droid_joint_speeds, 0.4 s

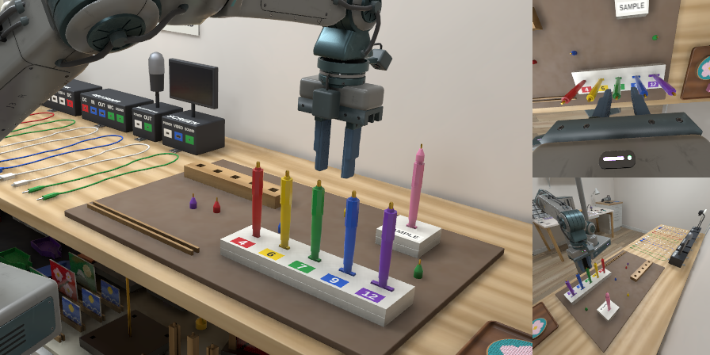R joints -89 -50 -107 82 -47 83 -5, 413 -432 987, -1 1 -100, -23 -97 0, 34. Torso joints 447. Camera -398 -722 1281, 84 41 -35, 45 -89 3

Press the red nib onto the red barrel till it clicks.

[-0.17, 0.07, 0.01, 0.45, 0.01, -0.28, 0.49, 0.69, 0.000]
